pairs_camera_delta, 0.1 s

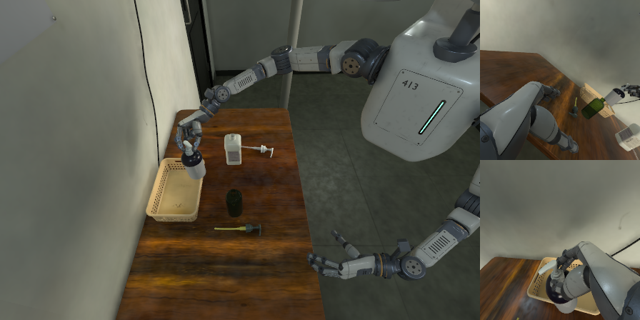R -180 -41 835, -3 100 1, -100 -3 7, 20, tips 16 28 124, 24 61 125, 6 65 125, -10 42 56, -22 42 51. L 251 257 720, -62 -37 69, 76 -48 43, 96, tips 15 11 123, 21 -104 125, 4 -105 125, -13 -105 121, -27 -100 104. Camera 1592, -3 -64 -76

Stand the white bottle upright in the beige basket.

R: position x=-32 y=-2 z=+1 rotation rx=+0.1 ry=+1.0 rz=+1.1 grip=-15 thumb thumb_x=+2 thumb_y=+16 thumb_z=-5 index index_x=-1 index_y=-8 index_z=-2 middle middle_x=+0 middle_y=-9 middle_z=-3 ring ring_x=+0 ring_y=+0 ring_z=+0 little little_x=+1 little_y=-1 little_z=+0 | L: position x=+0 y=+0 z=+0 thumb thumb_x=+1 thumb_y=-1 thumb_z=+0 index index_x=+0 index_y=-1 index_z=-1 middle middle_x=+0 middle_y=+0 middle_z=+0 ring ring_x=+0 ring_y=+0 ring_z=+0 little little_x=-1 little_y=-3 little_z=-2
